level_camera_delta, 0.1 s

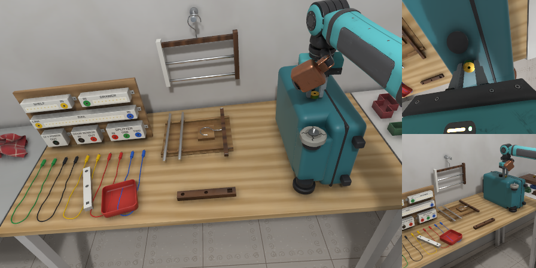R 285 509 722, 0 100 0, 99 0 -16, 24. Camera 1570, -8 66 75, 99 12 0

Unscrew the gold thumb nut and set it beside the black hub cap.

R500507501500500500476
